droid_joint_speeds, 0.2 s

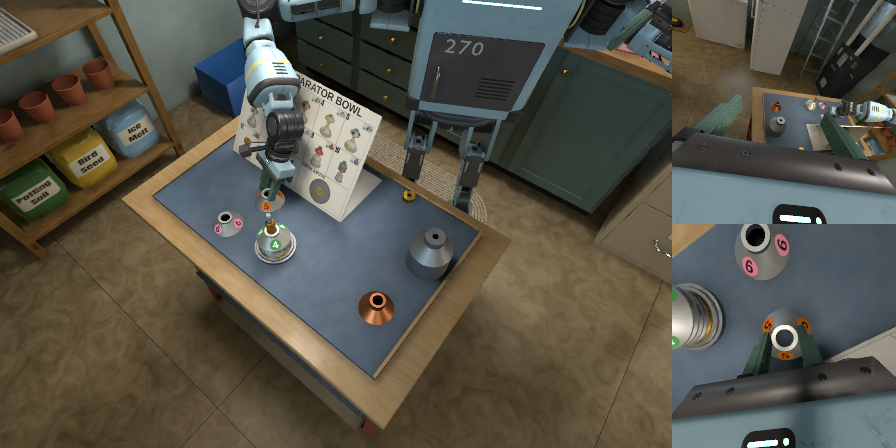R joints 93 73 -112 103 -122 61 88, 433 -500 53, 26 -27 -93, -71 -71 0, 36. L joints 82 54 -26 125 -93 74 30, 421 184 521, 64 -66 -39, -67 -73 13, 110. Torso joints 514. Base. Camera 1064 -186 903, -55 -11 -83, -19 98 0

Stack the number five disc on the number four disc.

[0.00, 0.00, 0.00, -0.01, 0.01, 0.00, -0.01, 1.00, 0.00, -0.01, 0.00, 0.00, 0.00, 0.00, 0.00, 0.00, 0.000, 0.000, 0.000, 0.00]
